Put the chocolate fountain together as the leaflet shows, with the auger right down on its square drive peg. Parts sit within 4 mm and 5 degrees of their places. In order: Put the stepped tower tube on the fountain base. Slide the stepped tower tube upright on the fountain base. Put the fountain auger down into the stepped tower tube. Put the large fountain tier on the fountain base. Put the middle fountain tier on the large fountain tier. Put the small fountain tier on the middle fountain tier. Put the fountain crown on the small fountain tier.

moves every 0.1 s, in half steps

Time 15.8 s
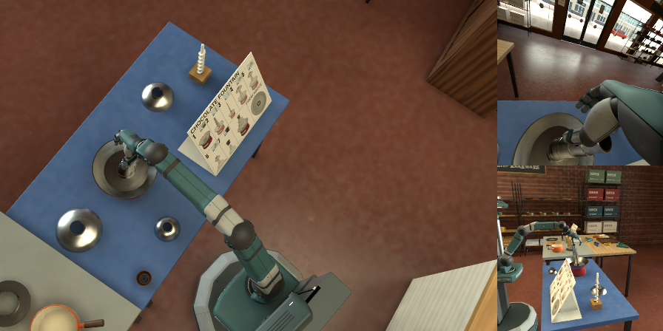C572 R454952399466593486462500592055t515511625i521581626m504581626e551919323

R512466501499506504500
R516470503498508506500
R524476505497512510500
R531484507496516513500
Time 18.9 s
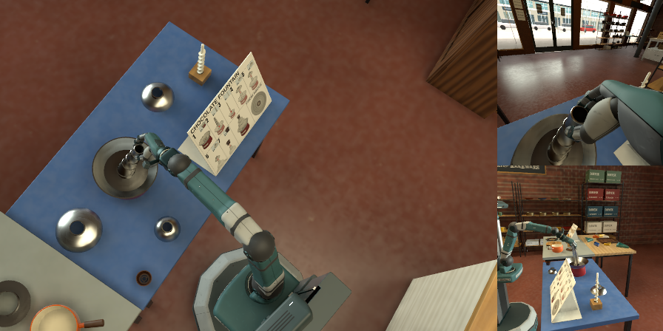C572 R467957402440580494491500600029t516522625i522566625m504566626e565911313

R492496500501496498500
R482492497502494494500
R474488497502490492500
R470486495503486488500t500514497i500492498
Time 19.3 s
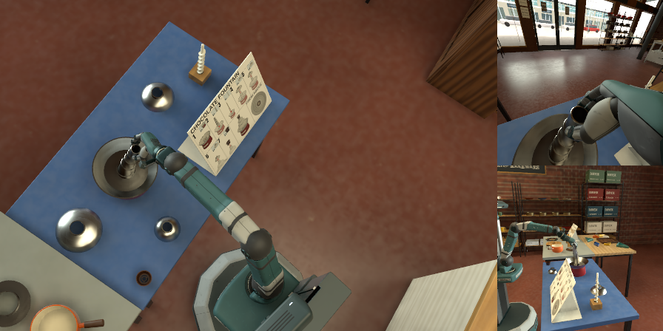C572 R463956402444582492486500599029t516522625i521566625m503566626e562912315

R468488495504482485500t501516497i500491498m501493498
R467488492504480485500t501517496i500490498
R467492492505480483500
R466496494505478483500i499491497
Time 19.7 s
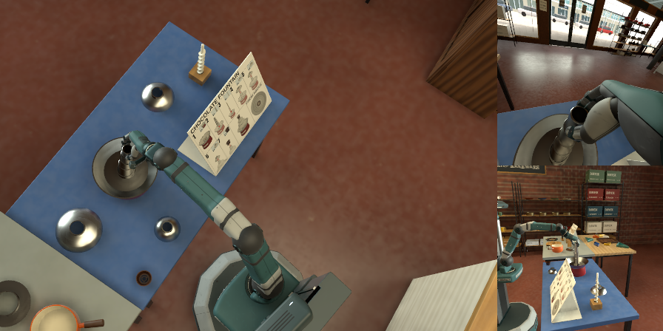C572 R457955400456589488472499596029t515522625i522565626m504566626e556915319

R470504495504482485500t502517496m500492497
R479508494503486490500
R489510495
R497510497501498498500
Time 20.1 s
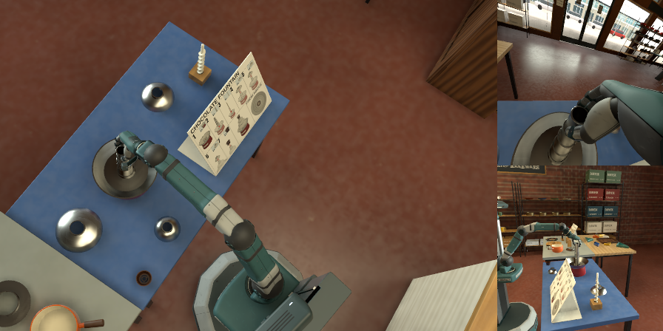C572 R453957400465593487463499593028t515522625i521565625m503566626e551919322

R501506498
R500502500
hold
hold
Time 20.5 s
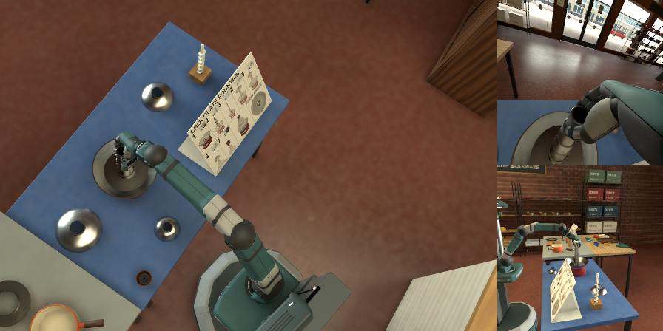C572 R453958400465593487462499593028t516522625i521565625m503566626e551919323

R501504498500500500500t501513497i499493498m501495498
Rt500504499i500498499m500498499
Rt500499500i500501500m500501500
Rt500497500i500503500m500503500
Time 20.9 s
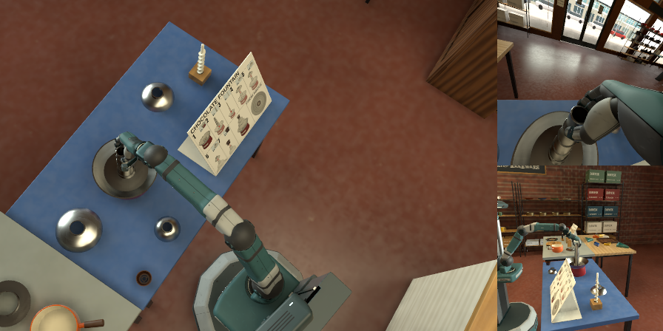C572 R453958400465593487462499593031t516521625i521566625m504566625e551919322

Rt500495500i500505500m500505500
Rt499486500i500518500m500518500
Rt499489500m500515500
Rt500495500i500510500
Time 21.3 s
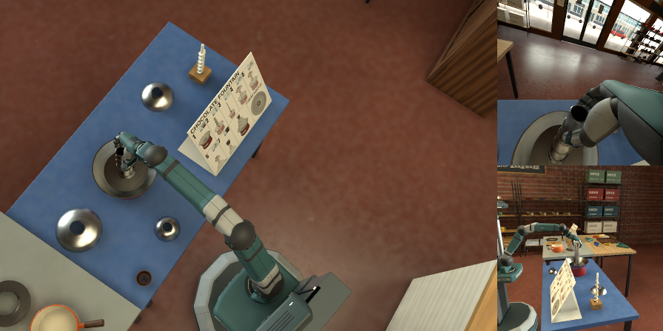C572 R453958400465593486462499593051t515512625i521578625m503578626e551919322

hold
Rt500501500
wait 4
R499496502
R499486502e500488500
